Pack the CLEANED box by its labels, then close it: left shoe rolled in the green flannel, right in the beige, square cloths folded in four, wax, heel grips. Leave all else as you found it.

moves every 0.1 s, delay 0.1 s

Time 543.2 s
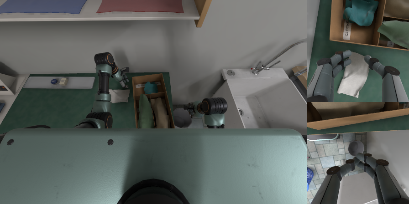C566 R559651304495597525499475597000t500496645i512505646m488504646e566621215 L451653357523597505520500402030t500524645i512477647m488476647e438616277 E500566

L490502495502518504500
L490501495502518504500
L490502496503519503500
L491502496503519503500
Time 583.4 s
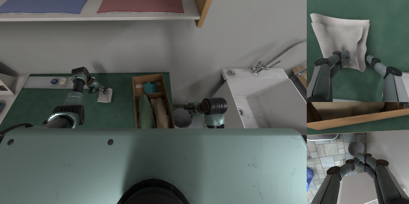C566 R559651304495597525499475597000t500496645i512505646m488504646e567621215 L391683356506600500400506502040t500529646i512472647m488472647e410606282 E500566

L489499499
L489499499500500501500
L489499499
L489499499500500502500
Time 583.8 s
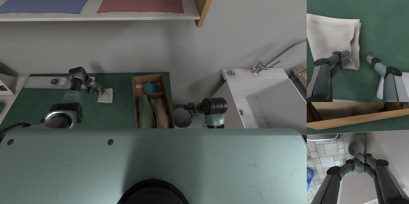C566 R559651304495597525499475597000t500496645i512505646m488504646e567621215 L386683356505600500400505502040t500529646i512472647m488472647e409603284 E500566

L489498499
L491495499
L493491499501500501500
L496486499501500502500
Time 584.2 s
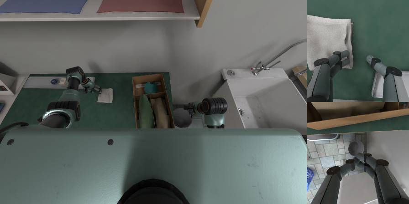C566 R559651304495597525499475597000t500496645i512505646m488504646e567620215 L382682356504600500400504502040t500529646i512472647m488472647e407602285 E500566

L499482498500500502500
L504481498500500502500
L509483497
L508490497500500501500
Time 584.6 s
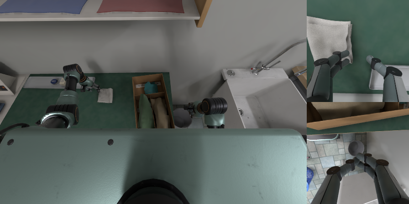C566 R559651304495597525499475597000t500496645i512505646m488504646e567621215 L382676356501600500400501502040t500529646i512472647m488472647e406603282 E500566

hold
hold
hold
hold
hold
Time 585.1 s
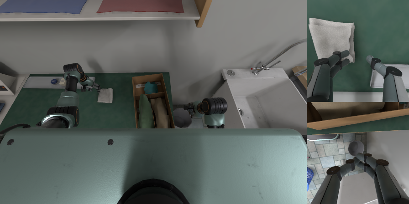C566 R559651304495597525499475597000t500496645i512505646m488504646e567621215 L383674356500600500400500502040t500529646i512472647m488472647e406604280 E500566

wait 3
L513496497500501500500t500497500i500502500m500502500
L526494494t500494500i500505500m500506500
L534494492500502500500
L535495492t500495500i500505500m500505500
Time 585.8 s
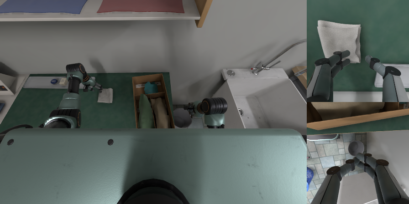C566 R559651304495597525499475597000t500496645i512505646m488504646e567621215 L390673354500600500400500503034t500526646i512475647m488475647e407607278 E500566

L536498493500502500500t500496499i500502500m500503499
L536500494t500491497i500506498m500506498
L534502495t500499500i500502500m500501500
L533504496500501500500t500502501
